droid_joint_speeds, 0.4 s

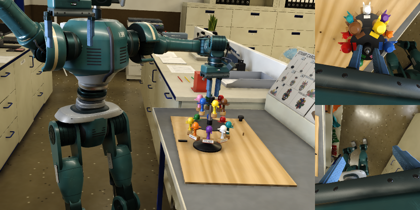R joints -21 135 48 97 -46 99 -142, 388 -269 480, 0 0 -100, 0 -100 0, 110. L joints 70 77 -60 119 91 -101 25, 371 354 245, 0 0 -100, -27 -96 0, 25. Torso joints 481. Base. Camera 1334 -678 621, -75 58 -30, 60 80 5

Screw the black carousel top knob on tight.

[0.00, 0.00, 0.00, 0.00, 0.00, 0.00, 0.00, 0.00, 0.03, -0.01, 0.02, -0.01, 0.03, -0.05, 0.03, 0.75, 0.000, 0.000, 0.000, 0.000]
